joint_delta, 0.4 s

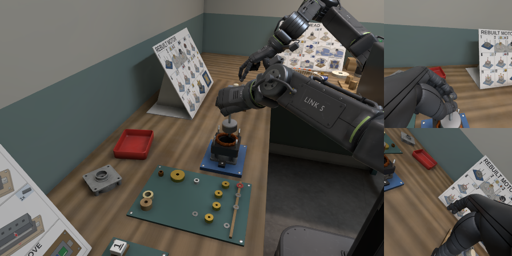R joints 131 47 -115 129 80 -65 75, 452 -118 173, 0 0 -100, 98 18 0, 81, tips 13 -11 103, 20 88 105, 6 90 105, -8 34 56, -18 33 50. L joints 115 70 -108 125 75 -38 89, 503 151 185, 9 -70 -71, -99 -13 0, 2, tips 13 -31 104, 20 -44 105, 5 -45 105, -9 -36 48, -18 -35 43. Torso joints 640. Base. Camera 433 777 482, 23 -83 -51, -96 -28 2

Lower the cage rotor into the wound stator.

Ri500501500m500500500r500500500l500500499 L477492494533358483561498t501492497i500502499m500505498r500500500l500501501 B500500500
